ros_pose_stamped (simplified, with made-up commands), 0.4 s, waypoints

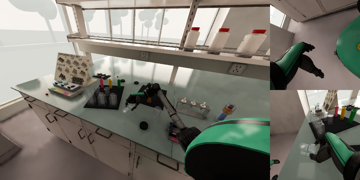R 513 -275 912, -26 69 -68, 93 36 1, 21, tips 15 21 124, 15 71 125, 7 45 63, -10 43 56, -22 42 51. L 131 312 419, -13 16 -98, -99 7 14, 96, tips 15 12 123, 21 -106 124, 4 -106 125, -13 -107 122, -28 -104 102. Base. Head -32 28. Camera 121 -48 1344, 70 -47 -54, -53 -85 5
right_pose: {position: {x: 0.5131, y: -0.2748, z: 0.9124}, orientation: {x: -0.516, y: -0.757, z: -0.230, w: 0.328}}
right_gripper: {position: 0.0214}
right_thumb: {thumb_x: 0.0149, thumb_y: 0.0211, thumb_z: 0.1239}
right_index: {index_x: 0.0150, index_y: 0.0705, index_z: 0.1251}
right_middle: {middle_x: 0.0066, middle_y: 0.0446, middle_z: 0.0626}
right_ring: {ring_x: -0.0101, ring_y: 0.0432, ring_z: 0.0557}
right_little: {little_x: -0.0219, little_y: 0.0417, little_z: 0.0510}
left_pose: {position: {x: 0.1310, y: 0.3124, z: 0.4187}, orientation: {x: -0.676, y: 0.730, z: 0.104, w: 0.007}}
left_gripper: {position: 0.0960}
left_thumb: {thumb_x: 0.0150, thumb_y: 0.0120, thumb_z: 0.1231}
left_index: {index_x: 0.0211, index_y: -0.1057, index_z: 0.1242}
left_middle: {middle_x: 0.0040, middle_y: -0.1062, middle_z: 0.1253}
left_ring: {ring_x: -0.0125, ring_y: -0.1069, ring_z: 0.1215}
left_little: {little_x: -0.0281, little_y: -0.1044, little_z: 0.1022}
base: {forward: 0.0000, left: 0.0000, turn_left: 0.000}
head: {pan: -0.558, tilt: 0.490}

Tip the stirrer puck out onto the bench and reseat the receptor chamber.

right_pose: {position: {x: 0.5138, y: -0.2755, z: 0.9026}, orientation: {x: -0.484, y: -0.708, z: -0.293, w: 0.422}}
right_gripper: {position: 0.0067}
right_thumb: {thumb_x: 0.0164, thumb_y: 0.0429, thumb_z: 0.1184}
right_index: {index_x: 0.0174, index_y: 0.0492, index_z: 0.1191}
right_middle: {middle_x: 0.0066, middle_y: 0.0446, middle_z: 0.0625}
right_ring: {ring_x: -0.0104, ring_y: 0.0426, ring_z: 0.0558}
right_little: {little_x: -0.0213, little_y: 0.0413, little_z: 0.0514}
